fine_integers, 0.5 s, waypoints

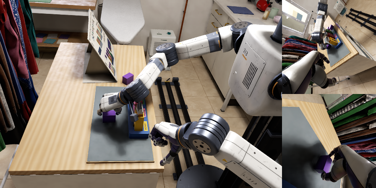R 653 -52 58, 3 -43 -90, 100 8 0, 40, tips 15 9 125, 15 85 126, 6 44 74, -10 40 65, -21 39 59. L 495 288 228, 35 5 -93, -14 99 0, 36, tips 15 -12 124, 15 -82 125, 7 -43 74, -10 -40 66, -21 -39 60. Base. Camera 637 719 796, -12 -77 -62, -99 8 9
65323,-5154,5816,18899,20397,-4289,4007,1517,900,12463,1514,8457,12553,598,4356,7359,-1003,4044,6498,-2093,3913,5895,49454,28821,22751,-2022,27707,320,3584,1479,-1164,12403,1496,-8183,12538,660,-4315,7368,-999,-4029,6584,-2145,-3920,5985,0,0,0

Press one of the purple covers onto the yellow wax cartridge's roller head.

65299,-5357,4960,18911,20394,-4277,3630,1509,1164,12465,1508,8143,12570,624,4361,7433,-1053,4053,6568,-2094,3915,5967,49426,28809,22739,-2022,27708,324,3567,1487,-1181,12404,1502,-8193,12536,661,-4349,7342,-1003,-4038,6540,-2104,-3938,5907,1,5,4
